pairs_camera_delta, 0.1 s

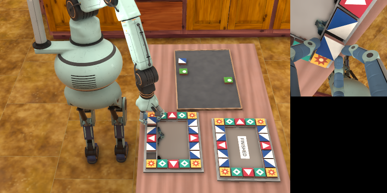R 10 101 1781, 2 73 69, -100 0 3, 32, tips 0 -44 146, 12 7 146, -12 7 146. Base. Camera 2104, -4 -72 -69

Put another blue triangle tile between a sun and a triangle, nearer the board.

position x=+0 y=+2 z=+3 rotation rx=+0.0 ry=-0.1 rz=-0.1 grip=-15 thumb thumb_x=+0 thumb_y=+9 thumb_z=-1 index index_x=-1 index_y=-6 index_z=-2 middle middle_x=+2 middle_y=-5 middle_z=-2
